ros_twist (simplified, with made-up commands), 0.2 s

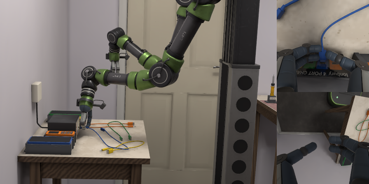R 444 -450 1011, -3 17 -98, -17 97 17, 25, tips 0 -22 129, 12 20 131, -12 20 131. L 559 51 852, 7 -7 -99, 12 99 -6, 9, tips 0 14 128, 12 -11 130, -12 -13 130. Base. Camera 393 1881 1347, -4 -98 -17, -100 3 3

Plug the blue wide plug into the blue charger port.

right_twist: {linear: {x: 0.000, y: 0.000, z: 0.000}, angular: {x: 0.00, y: 0.00, z: 0.00}}
right_gripper: {position: 0.025}
right_thumb: {thumb_x: 0.000, thumb_y: 0.000, thumb_z: 0.000}
right_index: {index_x: 0.000, index_y: 0.000, index_z: 0.000}
right_middle: {middle_x: 0.000, middle_y: 0.000, middle_z: 0.000}
left_twist: {linear: {x: 0.022, y: -0.002, z: 0.004}, angular: {x: 0.00, y: 0.00, z: 0.00}}
left_gripper: {position: 0.000}
left_thumb: {thumb_x: 0.000, thumb_y: 0.000, thumb_z: 0.000}
left_index: {index_x: 0.000, index_y: 0.000, index_z: 0.000}
left_middle: {middle_x: 0.000, middle_y: 0.000, middle_z: 0.000}
cmd_vel: {linear: {x: 0.000, y: 0.000}, angular: {z: 0.00}}
